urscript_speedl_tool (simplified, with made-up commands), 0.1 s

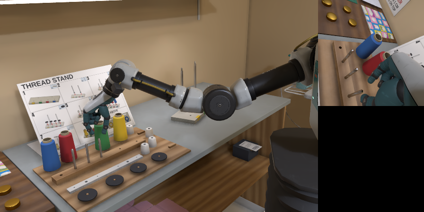R -225 396 879, 0 100 0, -100 0 -6, 12, tips 15 28 125, 15 66 125, 7 44 75, -10 40 66, -22 39 59. Base. Camera 523, -2 34 94, 100 5 0

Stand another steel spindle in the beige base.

speedl(in_tool([0.000, 0.000, 0.000, 0.00, 0.00, 0.00]), a=5)
rq_move(222)
set_thumb([0.000, 0.000, 0.000])
set_index([0.000, 0.000, 0.000])
set_middle([0.000, 0.000, 0.000])
set_ring([0.000, 0.000, 0.000])
set_little([0.000, 0.000, 0.000])
set_base([0.000, 0.000, 0.00])
